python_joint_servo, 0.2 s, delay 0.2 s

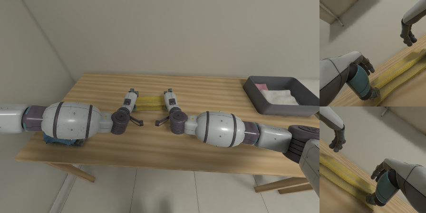R joints 79 41 -87 113 -24 -70 90, 751 -54 832, 64 0 -77, 76 9 64, 55, tips 21 20 153, 30 95 155, 5 96 155. L joints 101 49 -114 116 -22 -69 110, 749 159 833, 64 1 -77, -77 7 -64, 55, tips 21 -20 153, 30 -96 155, 6 -96 154. Torso joints 444. Base. Head 0 49. Camera 212 0 1397, 66 0 -75, 0 -100 0
right.servo_j([1.377, 0.710, -1.511, 1.981, -0.412, -1.221, 1.577])
right.gripper.move(0.055)
right.move_thumb(0.021, 0.020, 0.153)
right.move_index(0.030, 0.095, 0.155)
right.move_middle(0.005, 0.096, 0.155)
left.servo_j([1.770, 0.863, -1.994, 2.026, -0.387, -1.207, 1.926])
left.gripper.move(0.055)
left.move_thumb(0.021, -0.020, 0.153)
left.move_index(0.030, -0.096, 0.155)
left.move_middle(0.006, -0.096, 0.154)
torso.move(0.444)
base.move(0.000, 0.000, 0.000)
head.move(-0.001, 0.851)

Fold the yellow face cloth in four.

right.servo_j([1.404, 0.712, -1.491, 1.996, -0.266, -1.222, 1.516])
right.gripper.move(0.056)
right.move_index(0.030, 0.096, 0.155)
left.servo_j([1.807, 0.871, -1.982, 2.037, -0.244, -1.156, 1.865])
left.gripper.move(0.056)
left.move_thumb(0.022, -0.019, 0.153)
